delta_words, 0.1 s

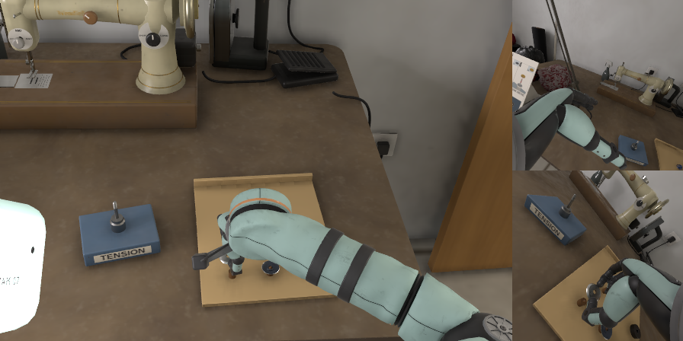R -10 703 610, -1 100 3, -25 -3 97, 12, tips 14 22 90, 14 56 91, 5 37 57. L -335 422 474, 59 57 57, 74 -10 -66, 81, tips 13 10 103, 18 -89 104, 3 -89 105. Base. Camera 1511, 3 65 76, 100 -4 0

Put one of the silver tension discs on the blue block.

R left 27 up 38 away 11 tipaway 8 ccw 3 tipleft 3 close 3t500501499i500497499m500500500 L right 0 tipaway 0 B500500500
